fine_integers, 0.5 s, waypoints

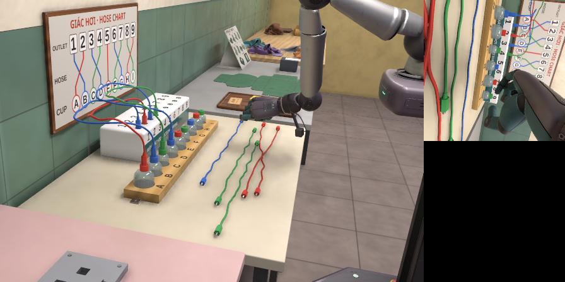R 552 -102 95, 51 -67 -54, 82 56 8, 14, tips 17 26 106, 17 68 108, 6 43 74, -10 40 66, -21 39 60. Base. Camera 368 1385 566, 19 -92 -35, -97 -23 6
55157,-10201,9521,10587,19013,-4836,1448,1694,2602,10613,1735,6766,10764,599,4334,7379,-984,4027,6599,-2121,3903,5950,0,0,0

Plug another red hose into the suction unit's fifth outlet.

52448,-32261,7418,17265,17325,-7629,1463,1688,2603,10606,1732,6764,10759,572,4321,7324,-995,4060,6584,-2095,3896,5956,-3,4,3
